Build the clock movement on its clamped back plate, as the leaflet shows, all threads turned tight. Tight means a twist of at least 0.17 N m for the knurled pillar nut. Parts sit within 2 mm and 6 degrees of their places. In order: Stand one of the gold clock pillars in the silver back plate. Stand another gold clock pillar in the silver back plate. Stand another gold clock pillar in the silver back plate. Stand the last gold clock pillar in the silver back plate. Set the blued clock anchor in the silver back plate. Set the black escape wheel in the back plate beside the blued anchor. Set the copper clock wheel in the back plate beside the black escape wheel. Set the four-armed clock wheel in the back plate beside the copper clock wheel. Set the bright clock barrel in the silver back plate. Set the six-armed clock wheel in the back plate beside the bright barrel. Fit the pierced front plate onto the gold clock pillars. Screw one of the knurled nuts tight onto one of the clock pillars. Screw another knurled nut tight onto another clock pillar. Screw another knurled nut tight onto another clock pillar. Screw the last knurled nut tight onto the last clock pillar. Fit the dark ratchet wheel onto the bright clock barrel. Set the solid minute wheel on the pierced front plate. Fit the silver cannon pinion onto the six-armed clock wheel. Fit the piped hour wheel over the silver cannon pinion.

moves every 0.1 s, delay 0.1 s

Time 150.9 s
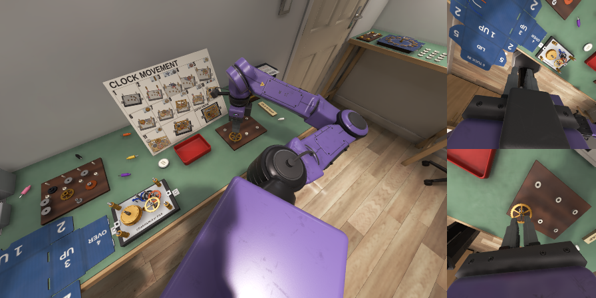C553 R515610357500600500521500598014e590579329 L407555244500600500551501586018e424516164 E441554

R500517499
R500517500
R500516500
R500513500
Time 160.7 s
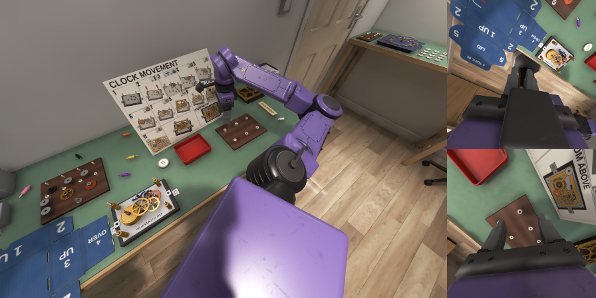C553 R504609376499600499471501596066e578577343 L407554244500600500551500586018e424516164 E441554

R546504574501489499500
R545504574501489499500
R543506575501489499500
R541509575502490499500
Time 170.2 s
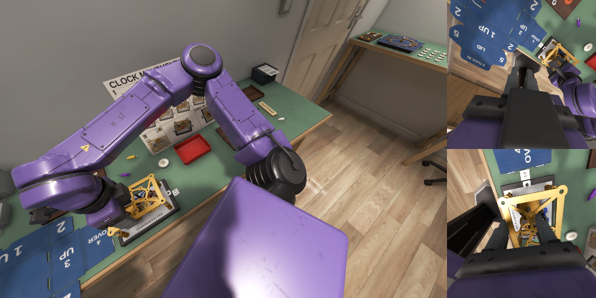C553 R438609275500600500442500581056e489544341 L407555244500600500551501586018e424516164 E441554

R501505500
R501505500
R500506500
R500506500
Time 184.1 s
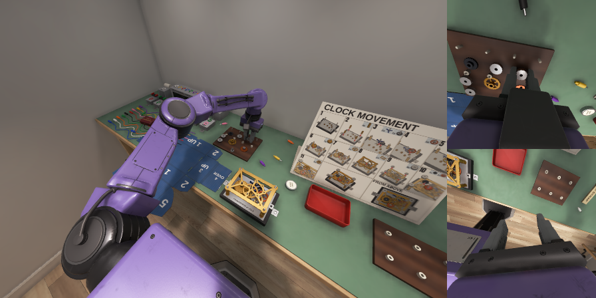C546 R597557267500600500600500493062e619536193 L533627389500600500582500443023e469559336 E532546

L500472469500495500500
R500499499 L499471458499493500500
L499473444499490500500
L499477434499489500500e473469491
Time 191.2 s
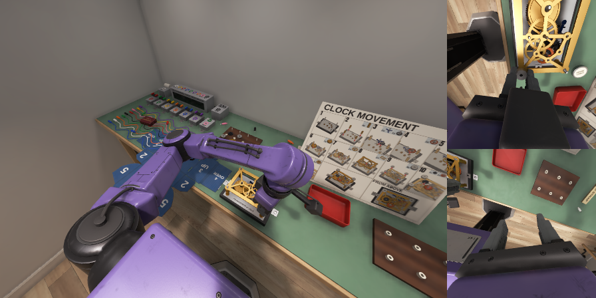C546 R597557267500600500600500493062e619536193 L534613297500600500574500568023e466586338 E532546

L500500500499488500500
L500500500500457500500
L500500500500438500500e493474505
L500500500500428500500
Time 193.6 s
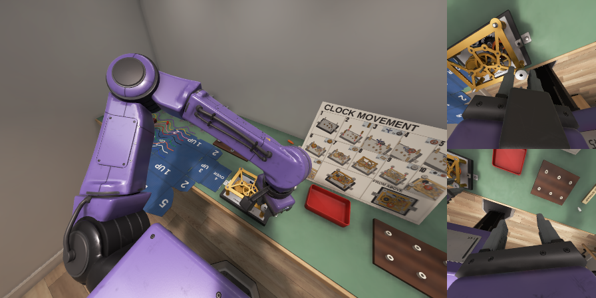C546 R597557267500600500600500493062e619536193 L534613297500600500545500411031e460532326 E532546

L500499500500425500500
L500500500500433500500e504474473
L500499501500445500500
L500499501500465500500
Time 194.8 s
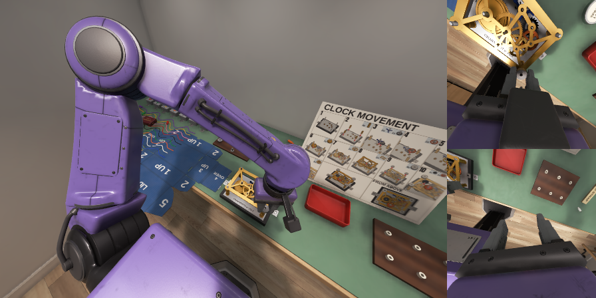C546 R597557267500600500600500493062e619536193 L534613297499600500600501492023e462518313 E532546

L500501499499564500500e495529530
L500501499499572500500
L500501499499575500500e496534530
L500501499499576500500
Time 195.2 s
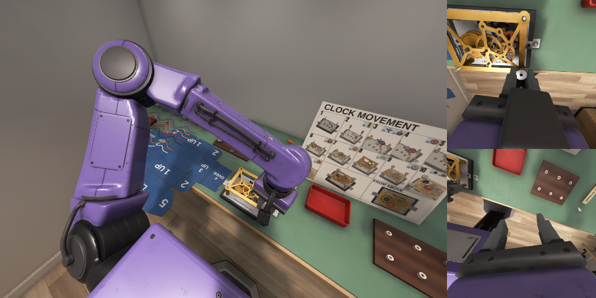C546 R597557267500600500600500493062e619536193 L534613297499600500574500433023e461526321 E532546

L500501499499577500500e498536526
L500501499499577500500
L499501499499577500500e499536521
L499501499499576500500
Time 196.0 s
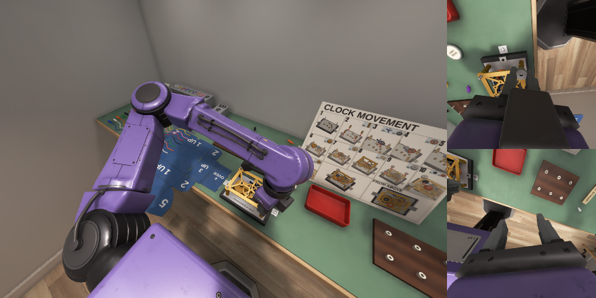C546 R597557267500600500600500493062e619536193 L534613297500600500414500449023e460548335 E532546

L499501500500576500500e504535509
L499501500500577500500
L499502500500577500500e505535506
L499502500500577500500
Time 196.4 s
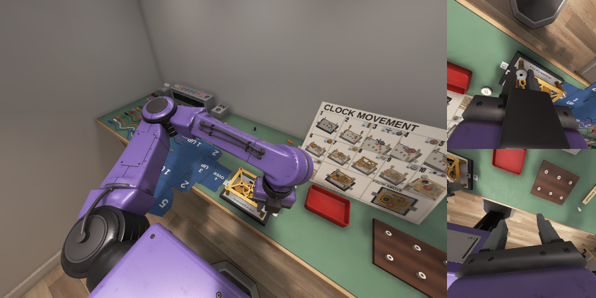C546 R597558267500600500600500493062e619536193 L534613297500600500406500533023e461559338 E532546

L499502500500576500500e505534503
L499502500500576500500e505535502
L499502500500576500500
L500502500500576500500e507536499
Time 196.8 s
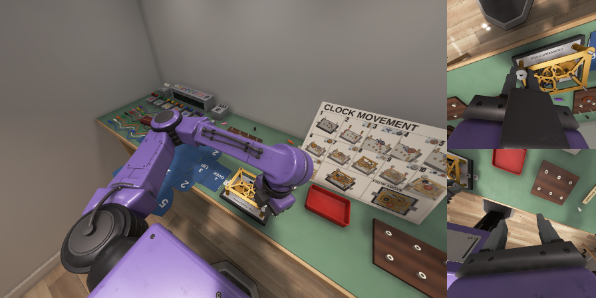C546 R597557267500600500600500493062e619536193 L534613297500600500465500594023e462569339 E532546

L500502500500577500500
L500502500500577500500e508537496
L500502500500575500500
L500502500500567500500
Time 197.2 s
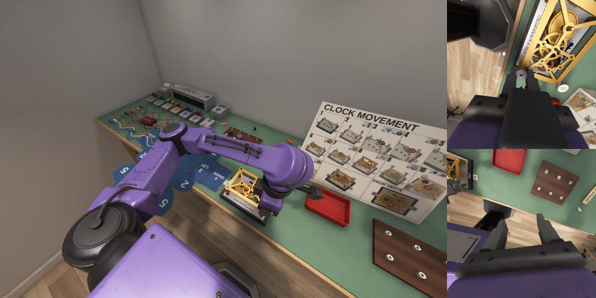C546 R597557267500600500600500493062e619536193 L534613297500600500550500586023e464580339 E532546

L500502500500552500510
L500502500500521500508e503513497
L500502500499488500500
L500501500500457500500
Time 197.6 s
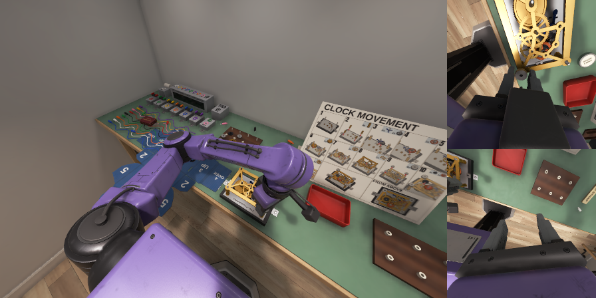C546 R597557267500600500600500493062e619536193 L534614297500600500586500552031e466588337 E532546

L500500500500438500500e494476505
L500499500500428500500
L500499499500425499500
L500499500500424499500e492467503
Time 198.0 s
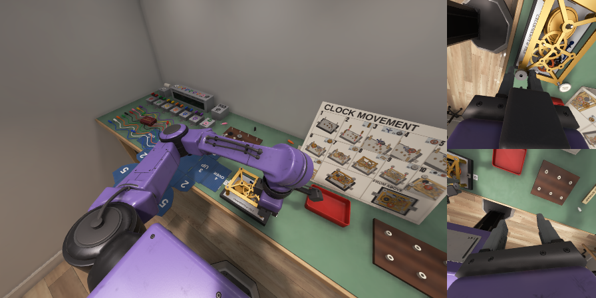C546 R597557267500600500600500493062e619536193 L534614297500600500534500594031e465582339 E532546

L499500500500424500500
L500500500500424500500e494468500
L500500500500424500500
L500499500500424500500e496469497
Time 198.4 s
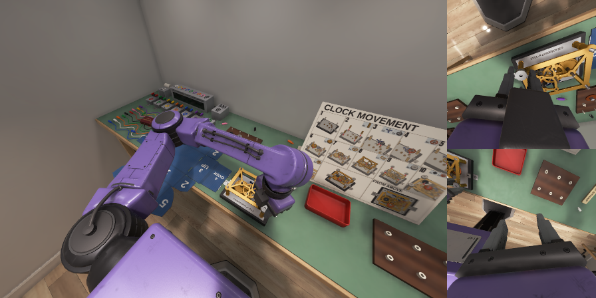C546 R597557267500600500600500493062e620536193 L534614297500600500449500586031e463570339 E532546

L500499500500424500500
L500499500500424500500e496470495
L500500500500424500500
L500500500500424500500e497469492
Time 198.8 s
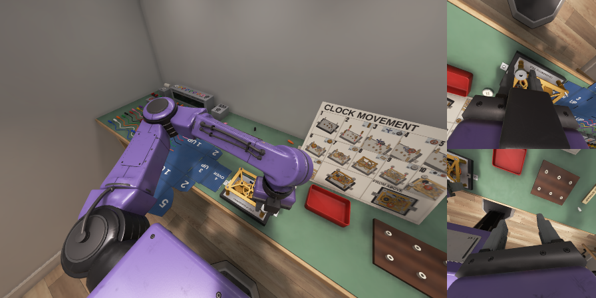C546 R597557267500600500600500493062e619536193 L534614297500600500404500527031e461559338 E532546

L500500500500424500500
L500499500500424500500e497470490
L500499500500424500500
L499499500500424500500e498470487
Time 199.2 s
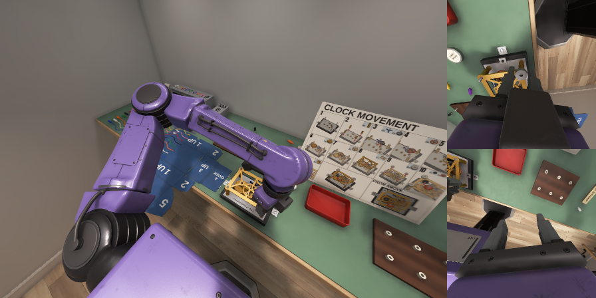C546 R597557267500600500600500493062e619536193 L534614297500600500424500434031e460548335 E532546

L500500500500424500500
L500500500500424500500e499470484
L500500500500424500500
L500500500500424500500e500469480
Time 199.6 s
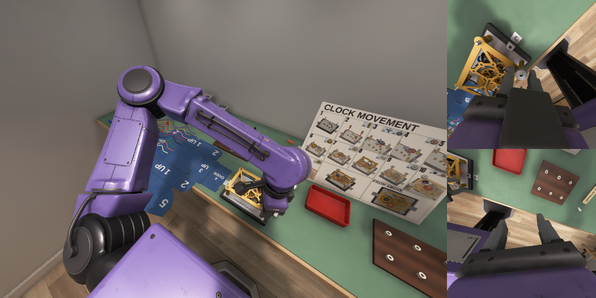C546 R597557267500600500600500493062e619536193 L534614297500600500502500400031e460538330 E532546

L500499500500424500500
L500499500500424500500e502469475
L500499500500426500500
L500500501500434500500e503473474
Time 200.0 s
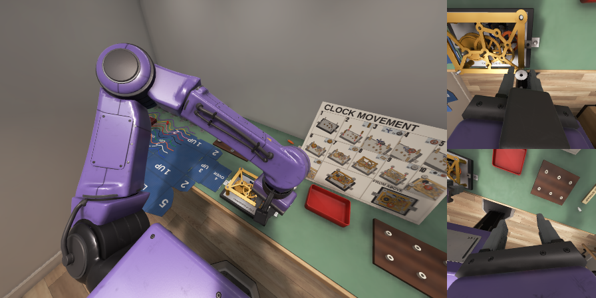C546 R597557267500600500600500493062e619536193 L534614297500600500571500430031e460527322 E532546

L500500501500445500500
L500500501500465500500
L500500500500482500500
hold
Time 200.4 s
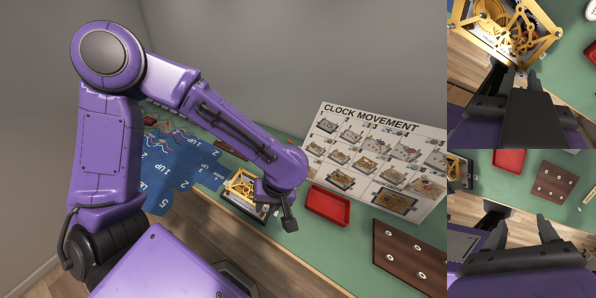C546 R597557267500600500600500493062e619536193 L534614297500600500599500489031e462519314 E532546

hold
hold
L500500500500515500469e497507509
L500500500500531499500
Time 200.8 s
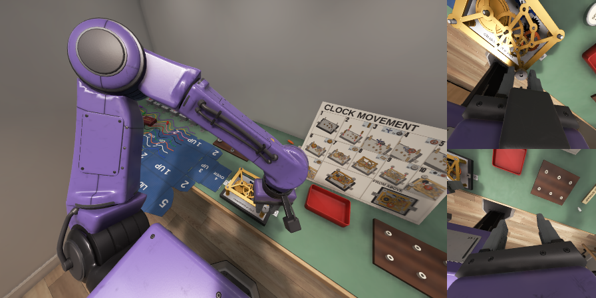C546 R597557267500600500600500493062e619536193 L534614297500600500600500494031e462518313 E532546

L500500500500551499500e495523525
L500500500500564499500e495529529
L500500499500572500500
L500500499500575500500e496534528
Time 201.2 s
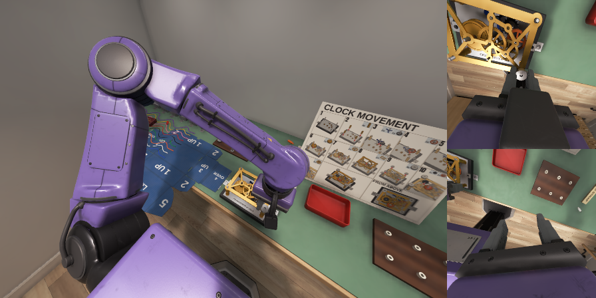C546 R597557267500600500600500493062e619536193 L534614297500600500580500440023e461524320 E532546

L500500499500576500500
L499500499499576500500e497536524
L499500499499576500500
L499500499499576500500e499535520
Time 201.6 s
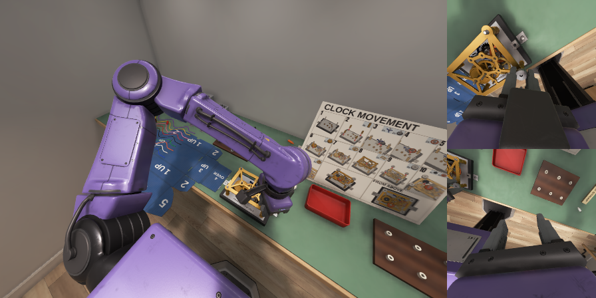C546 R597557267500600500600500493062e619536193 L534614297500600500517500401023e460535328 E532546

L499500499499576500500
L499500499499576500500e501534515
L499500500499576500500
L499499500499576500500e501534512
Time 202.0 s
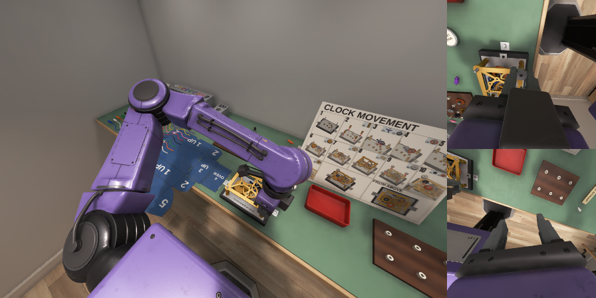C546 R597557267500600500600500493062e619536193 L534614297500600500427500432023e460546334 E532546

L499499500499576500500
L499499500500576500500e503533509
L499499500500576500500
L499499500500576499500e503534506
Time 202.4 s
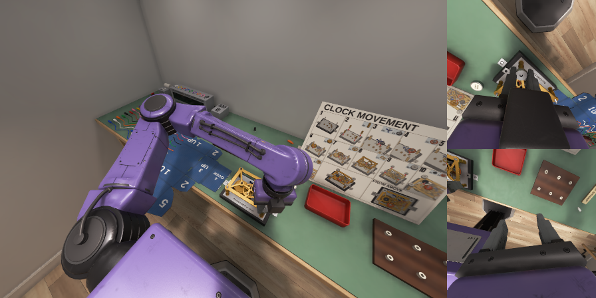C546 R597557267500600500600500493062e619536193 L534614297499600499400499502023e460557338 E532546

L499499500500576499500
L499499500500577499500e504533503
L499499500500577500500
L499499500500576500500e507535500
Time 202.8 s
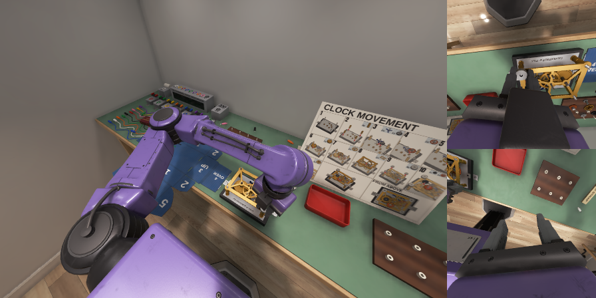C546 R597557267500600500600500493062e619536193 L533614297499600500437499578023e462567339 E532546

L499499500500576500500
L499499500499576500500
L499499500499576500500e507533496
L500499500499575500500
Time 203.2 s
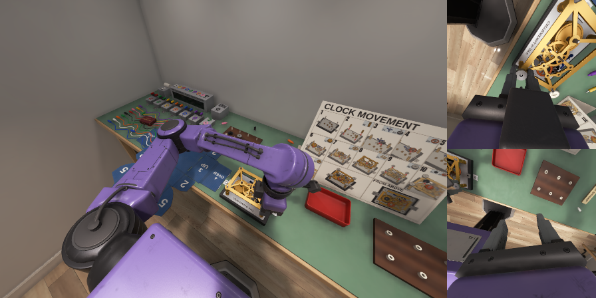C546 R597557267500600500600500493062e619536193 L533613297499600501531499595023e464577339 E532546

L500499500499567500500
L500499500499552500510
L500499500500520500508
L499500500500487500500e498497501
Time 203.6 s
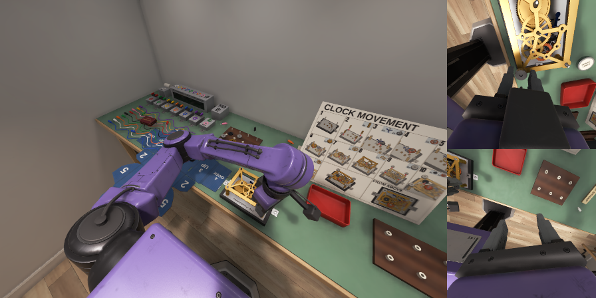C546 R597557267500600500600500493062e619536193 L534614297500600501586500551033e466587338 E532546

L500501499500457500500
L500500500500438500500
L500500500500429500500e493470505
L499499500500425499500
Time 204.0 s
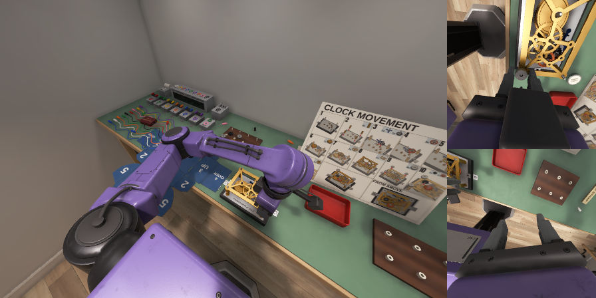C546 R597558267500600500600500493062e619536193 L534614297499600501562500578031e466584338 E532546

L499500500500424499500e491471503
L500499500500424500500
L500500500500424500500e494468500
L500499500500424500500
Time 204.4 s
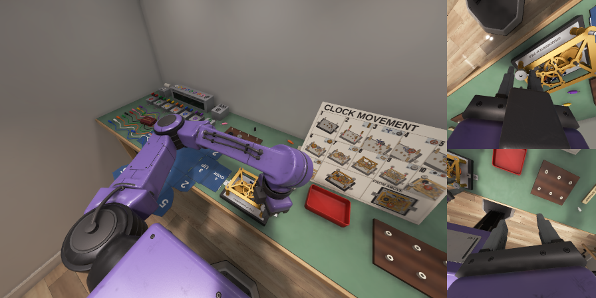C546 R597557267500600500600500493062e620536193 L534614297500600501481499598031e463573339 E532546

L500500500500424500500e493469498
L500499500500424500500
L500500500500424500500e496471495
L500499500500423500500
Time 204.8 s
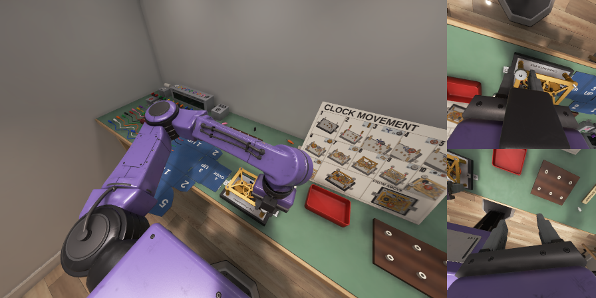C546 R597557267500600500600500493062e619536193 L534614297499600500408499538031e461562339 E532546

L500500500500424500500e496471493
L500499500500424500500
L500500500500424500500e497470490
L500499500500424500500
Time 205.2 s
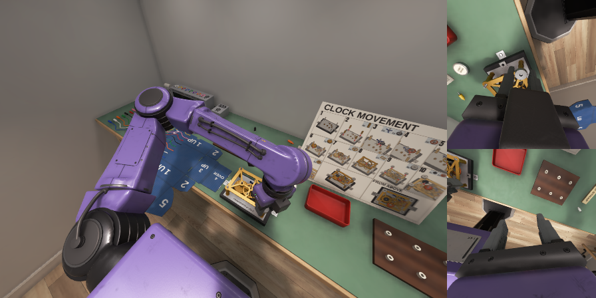C546 R597557267500600500600500493062e619536193 L534614297500600499412500453031e460552336 E532546

L500500500500424500500e498470487
L500499500500424500500
L500500500500424500500e500470484
L500499500500423500500
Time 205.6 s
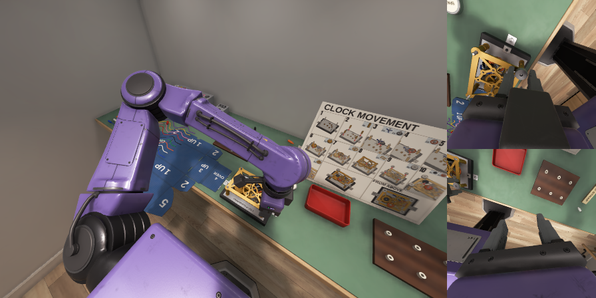C546 R597557267500600500600500493062e619536193 L534614297500600500480500402031e459541332 E532546

L500500500500423500500e501469479
L500499500500424500500
L500499500500424500500e503469474
L500499500500426500500
